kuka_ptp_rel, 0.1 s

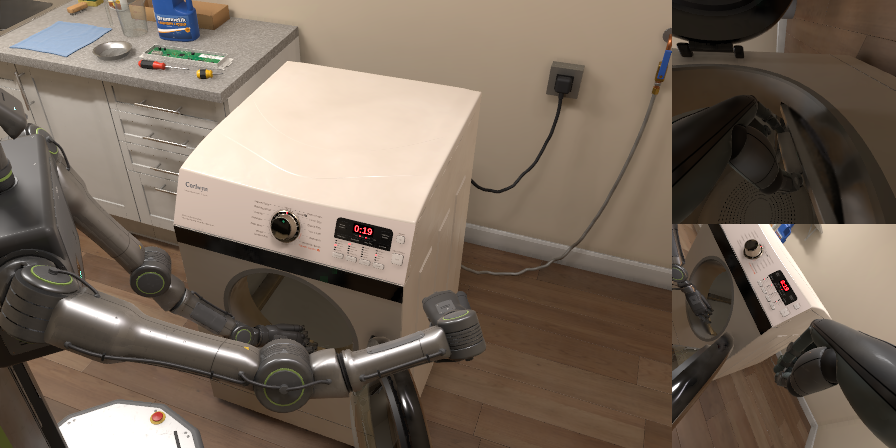R joints 56 34 41 78 -86 -91, 830 -353 882, 29 20 -94, 13 96 25, 0, tips 18 49 147, 25 62 149, 5 60 148, -15 62 145, -33 64 130. L joints 25 -8 18 32 23 -93, 657 159 393, 56 54 -63, -71 70 -3, 50, tips 17 -8 148, 17 -99 149, 8 -53 75, -12 -51 67, -26 -50 61. Torso joints 660. Camera 283 -1181 1967, 27 73 -62, 93 -37 -3

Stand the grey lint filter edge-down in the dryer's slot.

R: PTP_REL {A1 0.16, A2 -0.08, A3 -0.57, A4 -0.06, A5 0.12, A6 -0.40}
R: GRIP(0.3)
L: PTP_REL {A1 0.60, A2 0.09, A3 -1.35, A4 -0.77, A5 0.68, A6 1.13}
L: GRIP(35.6)
SET_torso({t1 -8.8})
